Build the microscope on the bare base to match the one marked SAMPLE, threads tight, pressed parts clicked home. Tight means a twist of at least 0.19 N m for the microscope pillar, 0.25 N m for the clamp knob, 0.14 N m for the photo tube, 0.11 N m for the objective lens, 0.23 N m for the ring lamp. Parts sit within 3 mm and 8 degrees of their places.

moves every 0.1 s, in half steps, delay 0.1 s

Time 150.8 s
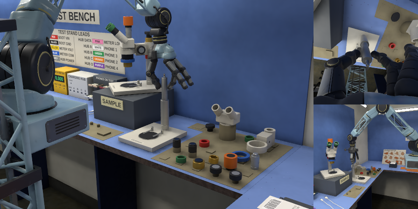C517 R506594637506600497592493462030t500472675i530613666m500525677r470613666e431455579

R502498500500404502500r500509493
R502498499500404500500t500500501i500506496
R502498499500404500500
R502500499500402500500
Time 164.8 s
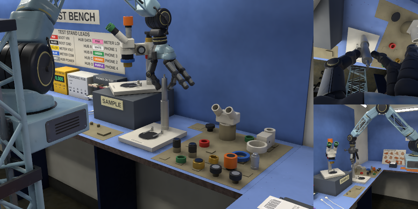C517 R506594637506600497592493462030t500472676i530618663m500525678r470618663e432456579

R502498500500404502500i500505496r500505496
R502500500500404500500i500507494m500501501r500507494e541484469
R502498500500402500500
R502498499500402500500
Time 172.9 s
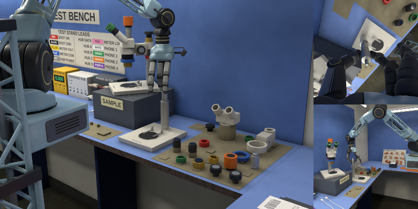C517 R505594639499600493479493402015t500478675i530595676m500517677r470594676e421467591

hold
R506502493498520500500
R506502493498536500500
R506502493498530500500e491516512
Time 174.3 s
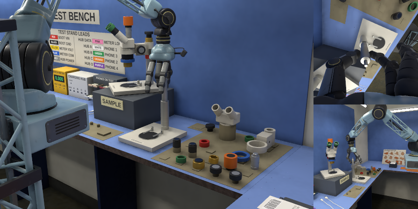C517 R505594638498600493462493408021t500474676i530595676m500518677r470594676e419469593

Rt500493499i500515492m500512500r500515492
Rt500491499i500517491m500512501r500520489
Rt500491500i500516490m500508501r500517490
Rt500497500i500515490r500514490
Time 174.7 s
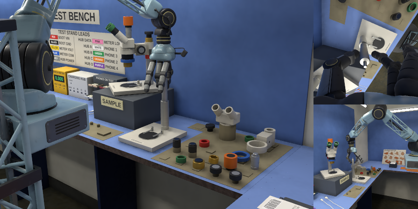C517 R506594638498600493462493408038t500467675i530609669m500529677r470610668e419469593

Rt500501501i500513490r500512491
Ri500510492
Rr500506496
hold
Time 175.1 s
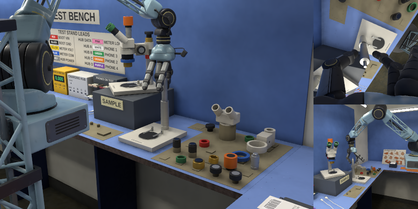C517 R505594638498600493462492408041t500466676i530623659m500530678r470623658e419469593

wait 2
Rr500501499
hold
R500502500
Rr500502498
hold
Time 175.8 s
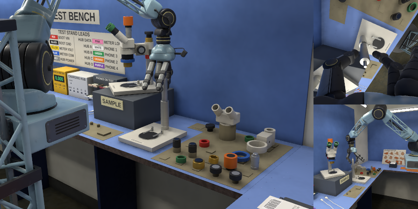C517 R505595638498600493462492408040t500467676i530624657m500530678r470623658e419470593

hold
R504500501502500500500
R506500501504500501500
R508500500506500501500
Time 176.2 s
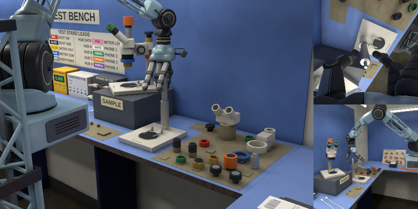C517 R506595638498600493462493408040t500467676i530624657m500530678r470623659e420470593

R506498500505500503500
hold
hold
hold
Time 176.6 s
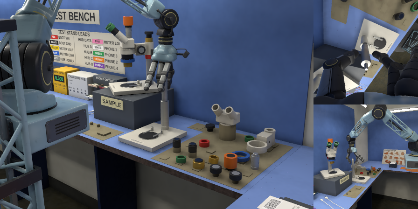C517 R507595638496600496462495407040t500467676i530624657m500530678r470623659e422469592

R500500500t500504500m500497500r500502498
Rt500508500m500494500
Rt500511500m500490500
Rt500512500m500489500
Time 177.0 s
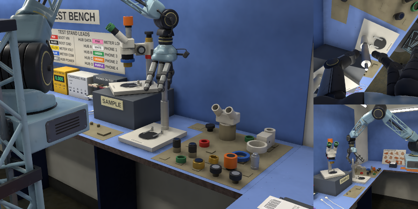C517 R507595638496600496462495407029t500473676i530624657m500525678r470622659e422469592

Rt500507498i500499501m500491497r500501498
Rt500515494i500494505m500479491r500498501
Rt500523488i500493506m500466482r500495504
Rt500526488i500492506m500463481r500494504
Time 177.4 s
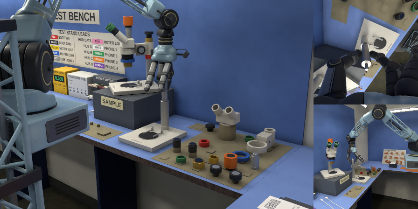C517 R507595639496600496462495407019t500477676i530621660m500520677r470617663e422469592

Rt500526488i500492506m500462481r500495504
Ri500492506r500497502
Ri500492505r500499501
Ri500492505r500499501
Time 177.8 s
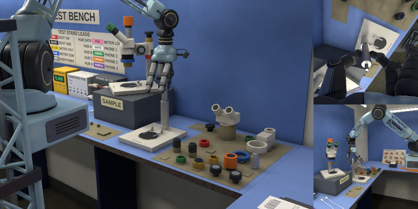C517 R507595639496600496462495407018t500478675i530612667m500519677r470610669e422469592

Ri500492505r500497502
R500496500500504500500i500492505r500498501
R500498500500512500500i500492505
R500498500500514500500i500493504m500463480
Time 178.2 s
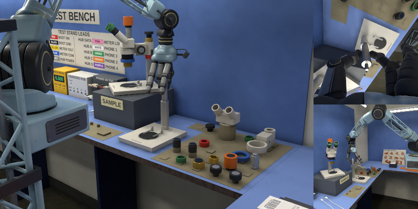C517 R507595639496600496461495408018t500478675i530602673m500519677r470605672e422469592

hold
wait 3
R500496500
hold
hold
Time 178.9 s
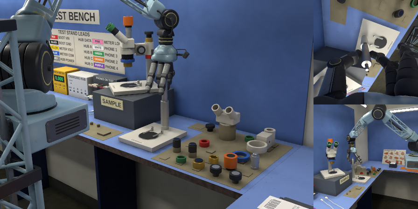C517 R507595639496600496457494410018t500478675i530597676m500519677r470603674e422469593

R498496500500510500500
R498496500500516500500
R498496500500514500500
hold
R498496500
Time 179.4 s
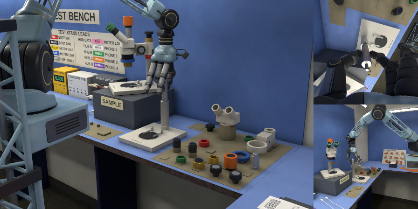C517 R507595639495600496451494413018t500478675i530597676m500519677r470603674e421470593

hold
R498496500500504500500
R498496500500510500500
R498496500500516500500
R498496500500514500500
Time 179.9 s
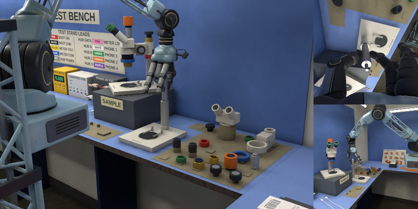C517 R507595638495600496448494415018t500478675i530597676m500519677r470603674e421470593

hold
hold
R498496501500510500500
R498496501500516500500
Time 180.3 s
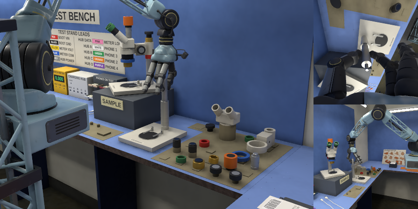C517 R507595638495600496444494417018t500478675i530597676m500519677r470603674e421470594

R498496501500514500500
hold
hold
R498496501502510500500
